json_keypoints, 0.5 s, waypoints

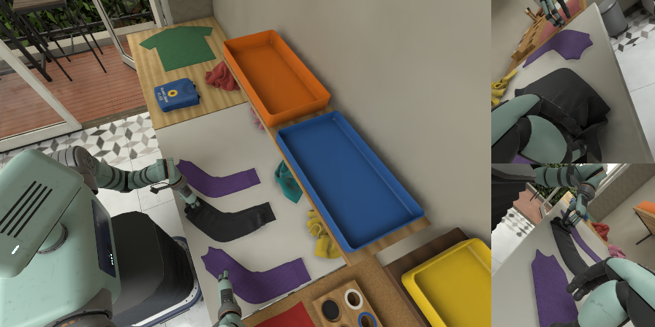R 362 -219 832, 6 20 -98, 26 94 21, 40, tips 13 13 104, 17 66 106, 3 65 105. L 342 113 805, -4 5 -100, -50 86 6, 0, tips 14 -36 102, 18 -48 104, 4 -47 104. Base. Camera 403 -276 1696, 21 46 -86, 91 -40 1
{"right": {"points": [355.7, -243.1, 949.5, 354.7, -247.2, 825.9, 370.3, -190.8, 838.4], "thumb": [12.8, 13.2, 104.2], "index": [17.5, 65.9, 105.9], "middle": [3.1, 65.3, 105.0]}, "left": {"points": [346.8, 106.6, 924.4, 337.3, 121.5, 805.3, 347.4, 104.3, 804.1], "thumb": [13.9, -35.7, 101.8], "index": [18.0, -47.6, 104.3], "middle": [3.8, -46.9, 103.7]}, "base": [0.0, 0.0, 0.000]}

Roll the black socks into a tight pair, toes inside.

{"right": {"points": [356.1, -243.2, 949.3, 354.9, -247.6, 825.6, 370.7, -190.5, 838.3], "thumb": [12.9, 13.0, 104.4], "index": [17.0, 65.7, 105.9], "middle": [3.7, 65.9, 105.8]}, "left": {"points": [376.4, 57.3, 930.2, 348.0, 105.3, 823.5, 357.2, 89.4, 815.7], "thumb": [13.9, -44.7, 98.8], "index": [17.3, -39.7, 101.2], "middle": [3.9, -45.1, 102.8]}, "base": [0.1, 0.0, 0.000]}
